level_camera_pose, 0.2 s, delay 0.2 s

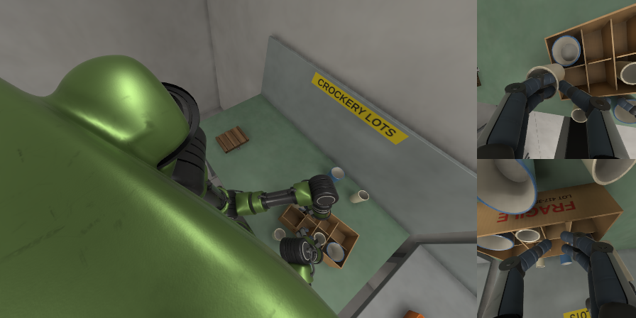R 303 773 39, 33 83 45, -71 -9 70, 14, tips 0 -16 145, 12 15 146, -12 15 147. L 294 713 158, 1 95 31, 42 27 -87, 1, tips 0 10 144, 12 -9 146, -12 -8 146. Base. Camera 921, 0 88 48, 100 0 0
R576693260533583545429491570014t500500500i500500500m500500500 L573678290501595531542527413001t500500500i500500500m500500500 B500500500

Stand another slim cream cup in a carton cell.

R580694254508595529403501523013 L573678290501595531542527413000t500481490i500517491m500517492
